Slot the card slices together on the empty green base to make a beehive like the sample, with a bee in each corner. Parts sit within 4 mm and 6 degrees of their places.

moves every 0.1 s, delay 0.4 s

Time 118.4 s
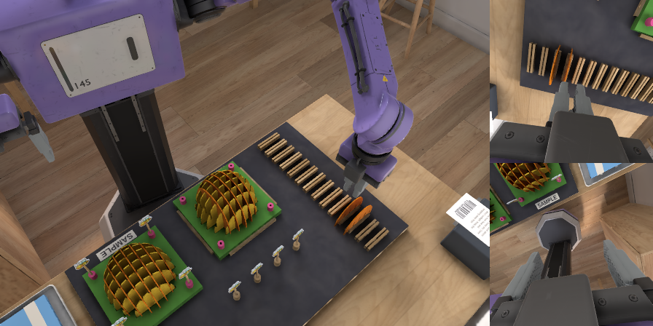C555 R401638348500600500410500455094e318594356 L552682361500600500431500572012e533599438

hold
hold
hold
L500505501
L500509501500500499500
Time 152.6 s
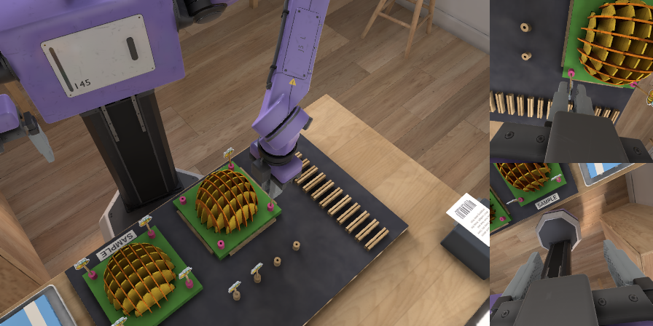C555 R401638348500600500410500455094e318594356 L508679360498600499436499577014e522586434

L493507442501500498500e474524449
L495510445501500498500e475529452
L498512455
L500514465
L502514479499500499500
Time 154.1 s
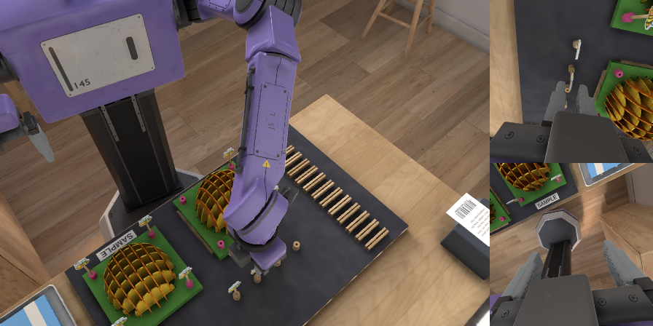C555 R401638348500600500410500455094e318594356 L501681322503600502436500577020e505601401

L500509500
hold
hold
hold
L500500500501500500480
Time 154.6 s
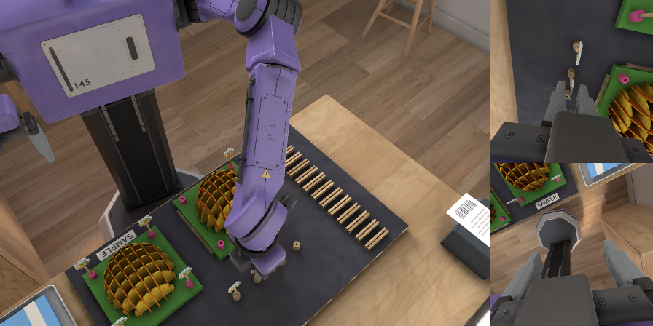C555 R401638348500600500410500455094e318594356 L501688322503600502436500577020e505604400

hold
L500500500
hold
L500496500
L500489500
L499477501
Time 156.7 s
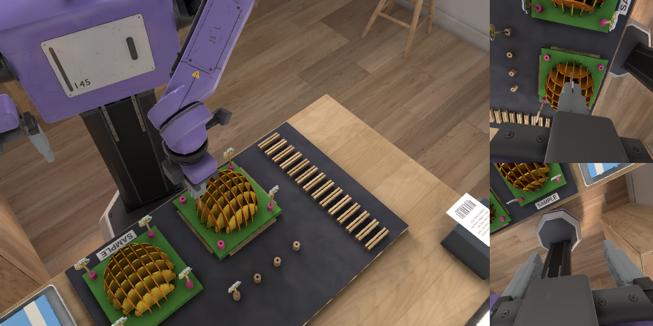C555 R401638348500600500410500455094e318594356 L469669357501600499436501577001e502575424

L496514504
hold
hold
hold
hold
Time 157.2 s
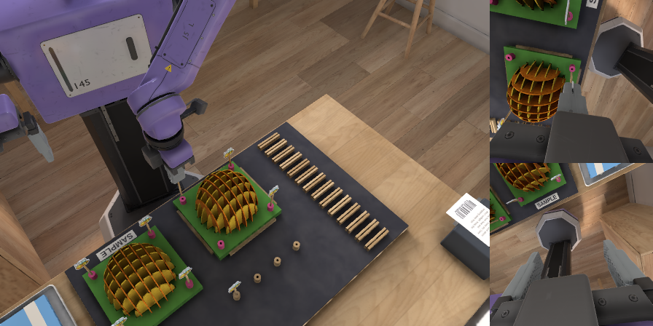C555 R401638348500600500410500455094e318594356 L460676366500600499436501577001e499574424

L500503501
L500506501500500501500
L500508501
L500508500
L500508500
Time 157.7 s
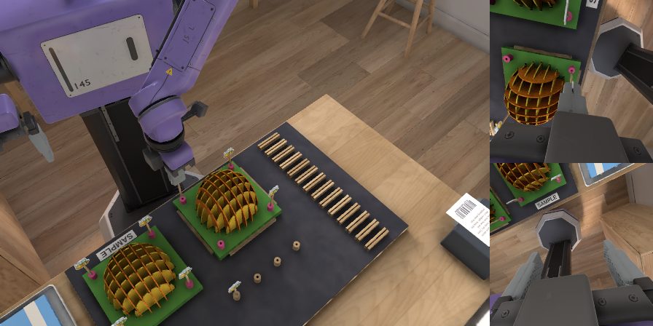C555 R401638348500600500410500455094e318594356 L460678366500600499436500577001e499574423

L500508500
L500506500
hold
hold
hold
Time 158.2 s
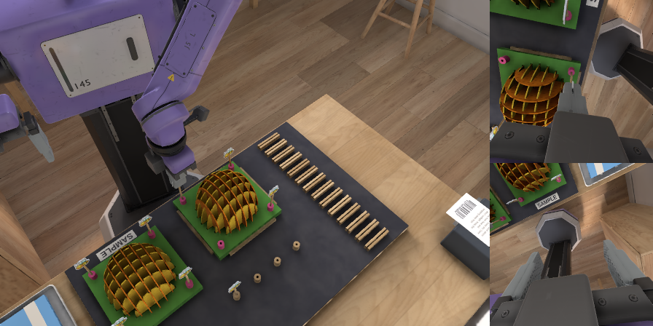C555 R401638348500600500410500455094e318594356 L460681366499600499436500577001e499575421

L500504500
L500507500
L500507500
L500504500500500500513
hold
hold
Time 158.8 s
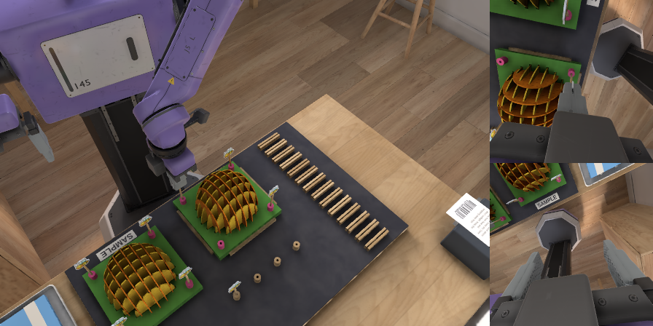C555 R401638348500600500410500455094e318594356 L460683366499600499436500577001e499576420

hold
L500499500
L499493500
L499485499
L497477496
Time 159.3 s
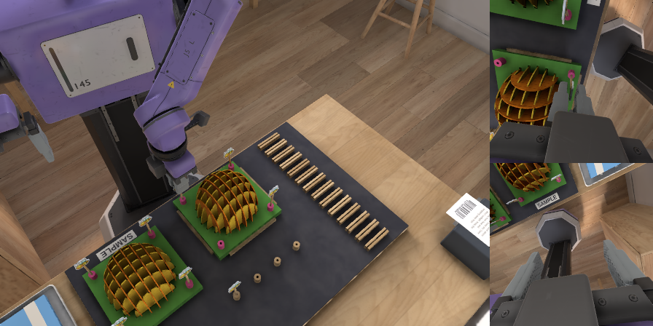C555 R401638348500600500410500455094e318594356 L460684366499600499436500577014e499576419

L498473490
L504478476
L514486462500499500506
L523494450e505519477
L529498445501500499500e505523472
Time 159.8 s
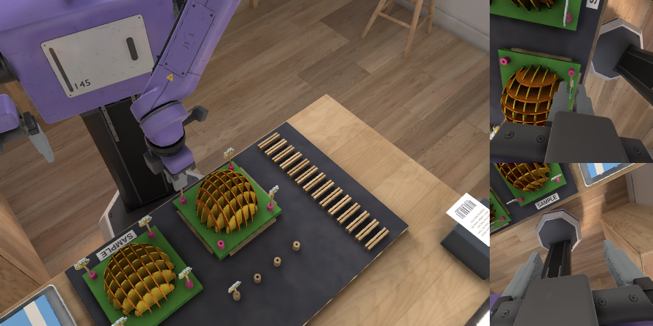C555 R401638348500600500410500455094e319594356 L459678365499600499436500577014e499574422

L532500443501500498500e503527470
L534501444501500498500
L535503445501500498500
L535504446501500498500
L535507447
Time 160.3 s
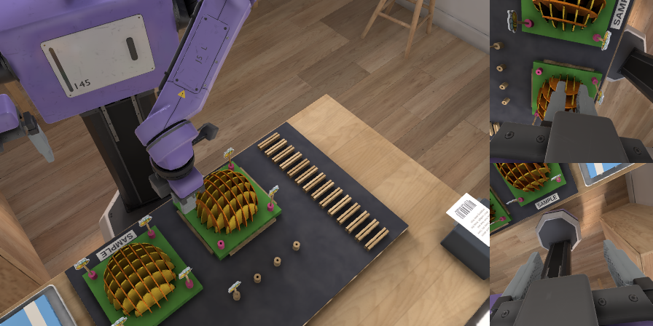C555 R401638347500600500410500455094e318594356 L469674345499600501436499577020e500582413

L534510451500500498500
L530512460
L524513470
L514512483
L507511492
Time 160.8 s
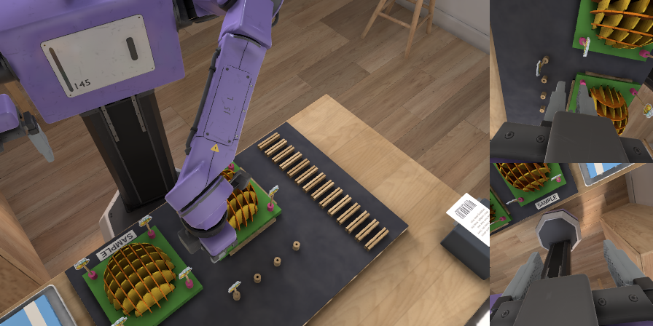C555 R401638348500600500410500455094e318594356 L482675324501600503436499576020e498594402

L502508498
hold
L500501500
hold
hold
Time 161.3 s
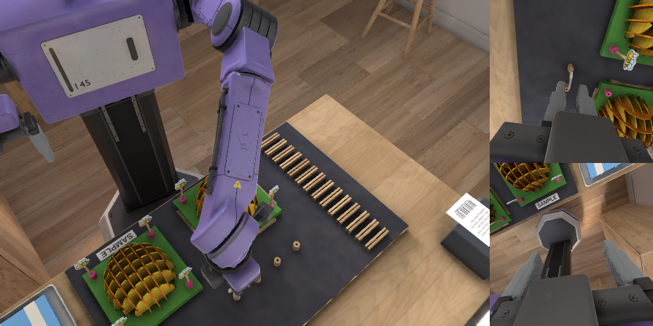C555 R401638348500600500410500455094e318594356 L490681314502600503436499576020e495607394

L500507500
L501514500
L501519500
L500518500
L500513500
L500508500
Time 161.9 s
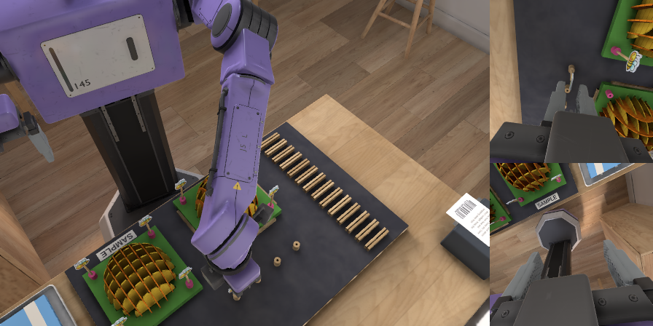C555 R401638348500600500410500455094e318594356 L490682314502600502436500576020e495607394

hold
hold
hold
L500500500500500500480
hold
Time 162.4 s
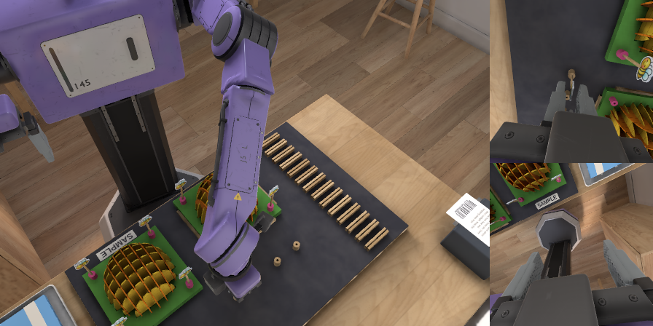C555 R401638348500600500410500455094e318594356 L491689313502600502436500576020e495610393

hold
hold
L500496500
L500491500
L499480501
L499468502e503487505
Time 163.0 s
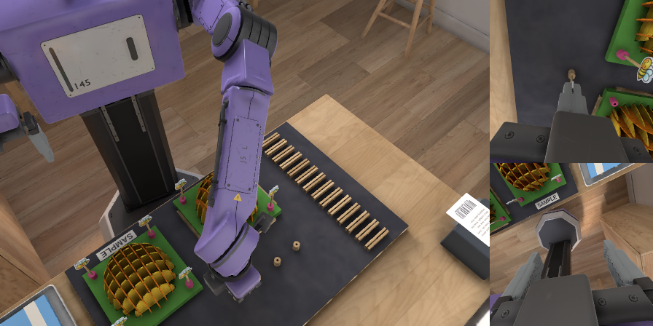C555 R401638348500600500410500455094e318594356 L491689313502600502436500576001e495610393

L497458509
L495454520
L492460531
L490471539499500501500
L489487544499500502500
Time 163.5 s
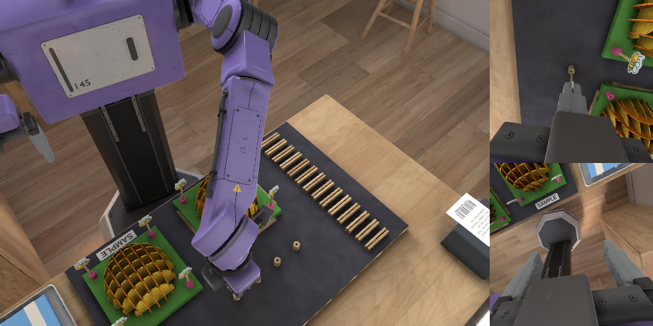C555 R401638347500600500410500455094e318594356 L490679314503600502436500577001e496606395

L489503545499500503500
L489517541
L489524533500500502500
L491524522e509499508
L494519512
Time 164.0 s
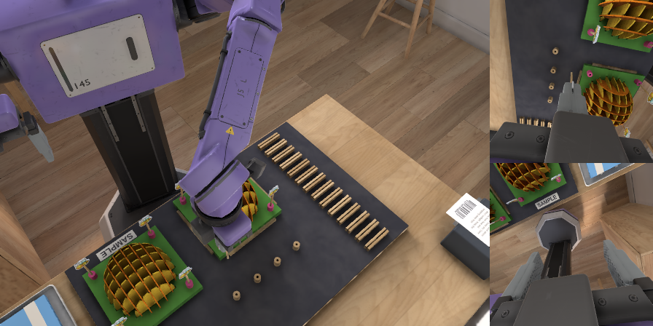C555 R401638348500600500410500455094e318594356 L486668328502600500436501577001e501591405

L498513505
hold
L500503500
hold
hold
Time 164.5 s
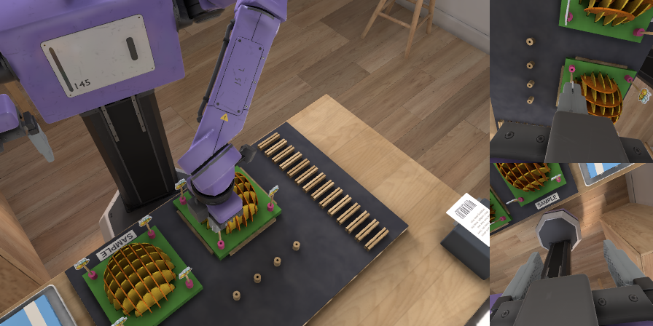C555 R401638348500600500410500455094e318595356 L482677339500600500436500577001e506587412

hold
L500503500499500500500
L500505501498500500500
L501507501
L501507501
L501508500
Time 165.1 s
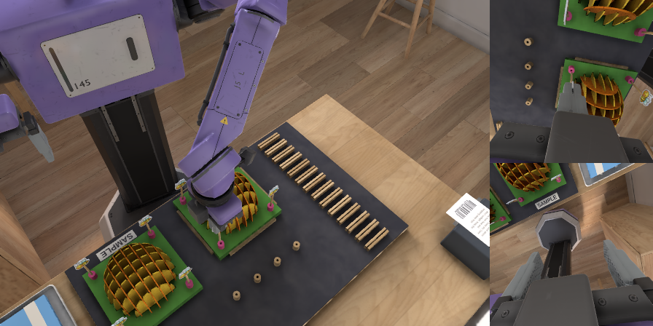C555 R401638348500600500410500455094e318594356 L482678339500600500436500577001e506587412

L500508500
L499506500
hold
hold
L500500500
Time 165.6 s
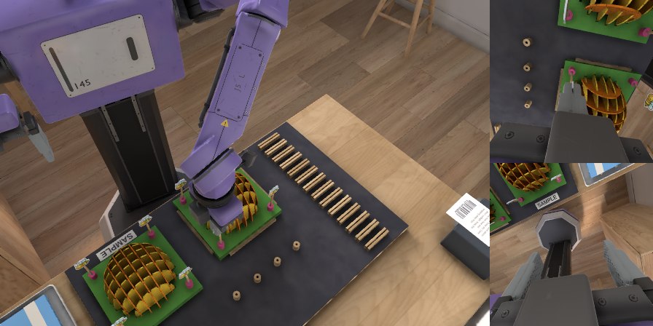C555 R401638348500600500410500455094e318594356 L483681340500600498436501577001e506588412

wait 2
L500504500
L500507500
L500507500
L500504500500500500513
hold
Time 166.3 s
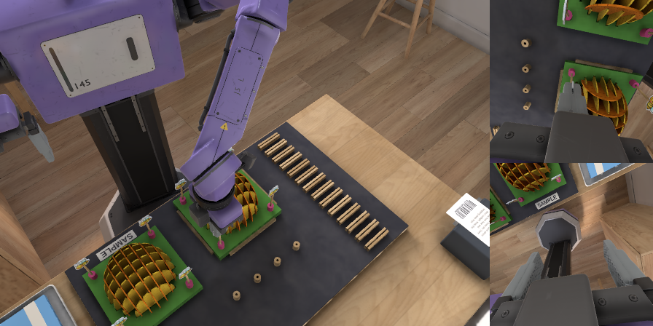C555 R401638348500600500410500455094e318594356 L482682340500600498436501577001e506588411

hold
hold
L500499500
L500493500501500500500
L500485500501500500540
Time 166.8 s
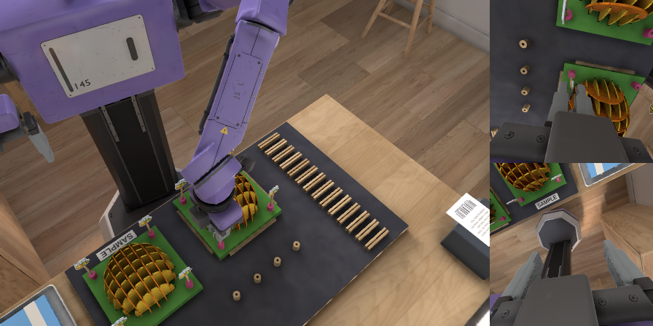C555 R401638348500600500410500455094e318594356 L482684339500600498436501577014e506589410

L500471501501500500540
L501459503501500500532
L505451511
L510449520e508479532
L516452531e514479541
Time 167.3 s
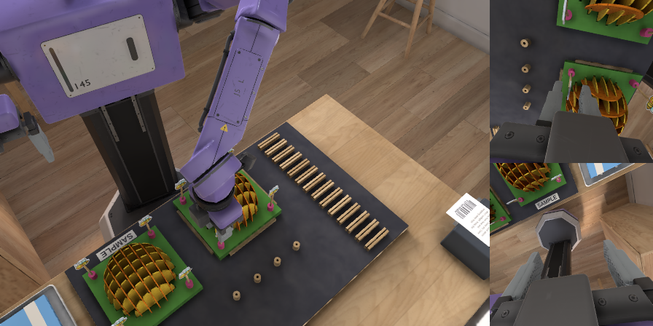C555 R401638347500600500410500455094e318594356 L482680340500600499436500577054e506587412

L520457539e517481546
L523464545e518484551
L524472549e519489554
L525482552e520496555
L525491552e521502555
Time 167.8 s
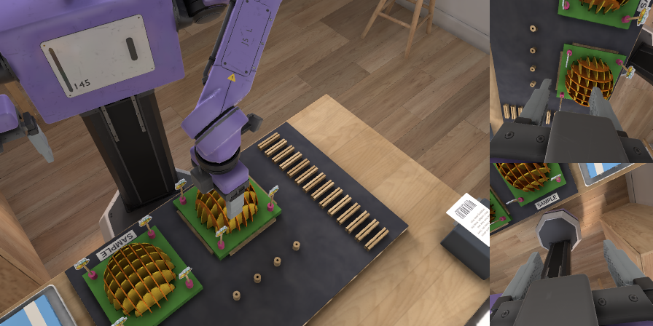C555 R401638347500600500410500455094e318594356 L487659349500600499436500577060e509578426

L524498548e522508549
L520500540e524516540
L514501529e522518529
L509501519e516516518
L505501510e509509509
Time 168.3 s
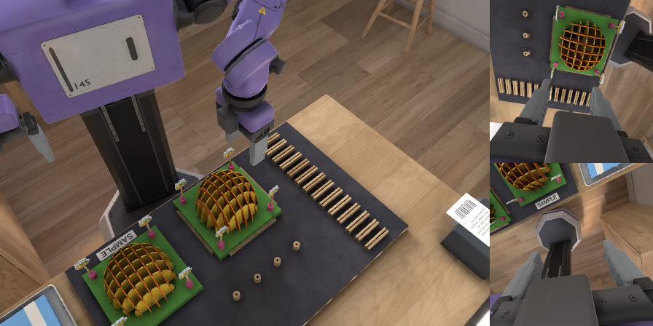C555 R401638348500600500410500455094e318595356 L496651368500600499436501577060e516576446

hold
hold
hold
hold
hold
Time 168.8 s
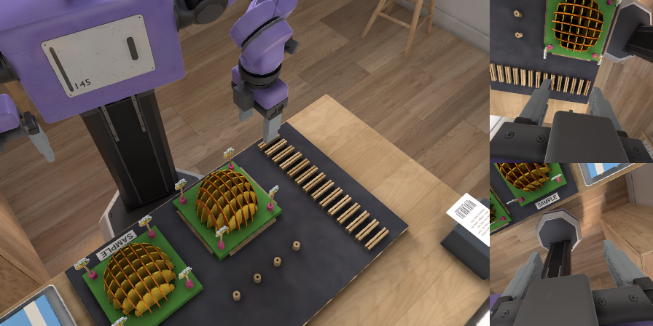C555 R401638348500600500410500455094e318594356 L502651379500600499436500577060e525582458

hold
hold
hold
hold
hold
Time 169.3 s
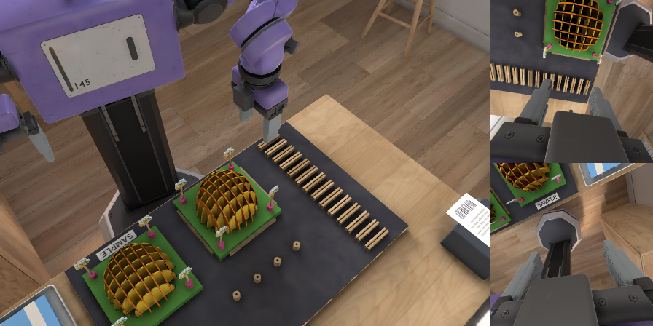C555 R401638348500600500410500455094e318594356 L502651379500600500436500577060e525583458

hold
hold
hold
hold
hold
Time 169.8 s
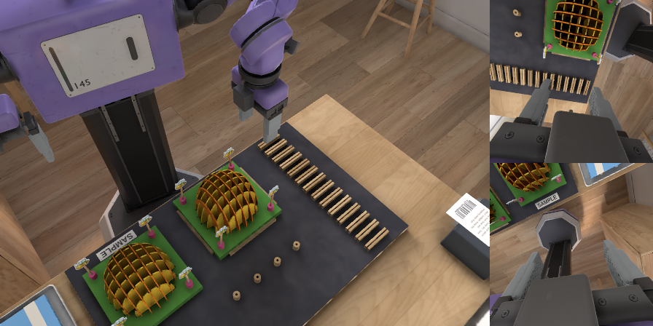C555 R401638348500600500410500455094e318594356 L502651379500600500436500577060e525583458

done
